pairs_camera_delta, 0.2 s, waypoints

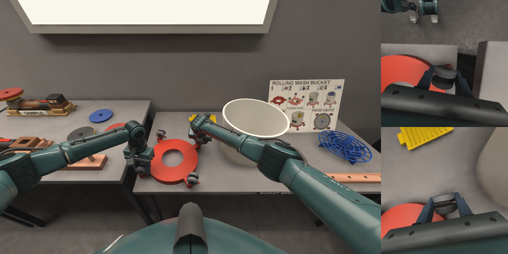R 58 70 765, 10 39 91, 98 13 -17, 47. L -212 189 632, -4 85 53, -98 -14 15, 47. Base. Head 0 42. Camera 630, 0 -75 -67

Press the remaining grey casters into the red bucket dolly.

R: position x=+1 y=+15 z=+13 rotation rx=-0.4 ry=+0.1 rz=+0.0 grip=-10 | L: position x=+0 y=+13 z=+10 rotation rx=-0.4 ry=+0.3 rz=-0.2 grip=-10 | base forward=+0 left=+0 turn_left=+0.0 | head pan=+0.0 tilt=-0.1
